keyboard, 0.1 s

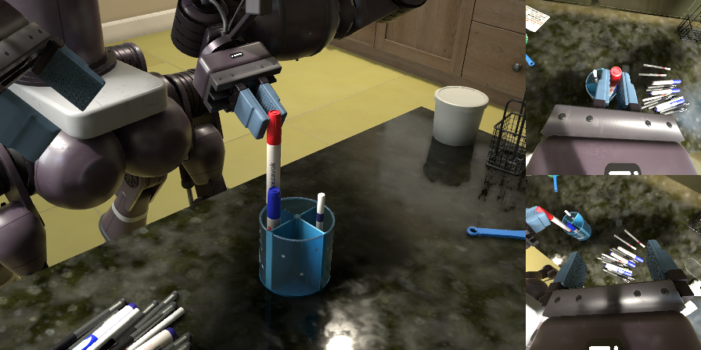R -176 227 480, 75 65 -11, -12 -2 -99, 94. L 7 322 660, 52 46 -72, -82 3 -56, 15. Camera 544, 0 52 85, 100 -1 0

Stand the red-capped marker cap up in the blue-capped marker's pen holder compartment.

L> f6 x15
